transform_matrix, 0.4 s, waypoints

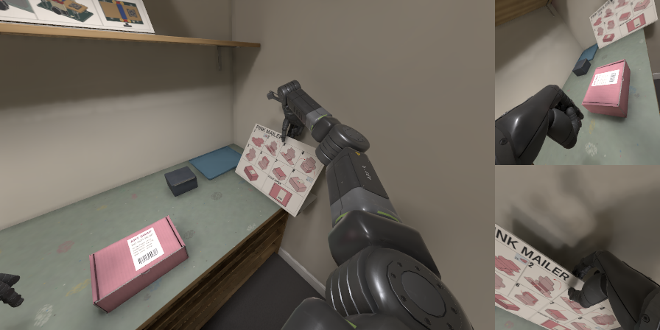R 490 -674 253, 0 22 -98, 1 -98 -22, 21, tips 15 27 124, 23 62 126, 6 64 125, -10 40 66, -21 39 59. L 455 197 177, 17 -20 -97, -61 75 -26, 0, tips 21 -44 81, 17 -48 125, 6 -44 75, -10 -41 66, -22 -39 59. Base. Head -41 33. Camera 84 -60 589, 61 -56 -57, -66 -75 3
right matrix: 1.000 0.010 -0.001 0.490 0.010 -0.976 0.216 -0.674 0.001 -0.216 -0.977 0.253; gripper: 0.021; thumb: 0.015 0.027 0.124; index: 0.023 0.062 0.126; middle: 0.006 0.064 0.125; ring: -0.010 0.040 0.066; little: -0.021 0.039 0.059
left matrix: -0.775 -0.610 0.166 0.455 -0.632 0.749 -0.200 0.197 -0.003 -0.260 -0.966 0.177; gripper: 0.000; thumb: 0.021 -0.044 0.081; index: 0.017 -0.048 0.125; middle: 0.006 -0.044 0.075; ring: -0.010 -0.041 0.066; little: -0.022 -0.039 0.059
base: 0.000 0.000 0.000
head: -0.720 0.568

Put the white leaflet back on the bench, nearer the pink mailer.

right matrix: 1.000 0.010 -0.001 0.490 0.010 -0.977 0.215 -0.674 0.001 -0.215 -0.977 0.253; gripper: 0.008; thumb: 0.015 0.033 0.124; index: 0.023 0.053 0.126; middle: 0.007 0.056 0.125; ring: -0.010 0.041 0.066
left matrix: -0.776 -0.608 0.166 0.455 -0.630 0.750 -0.200 0.197 -0.003 -0.260 -0.966 0.177
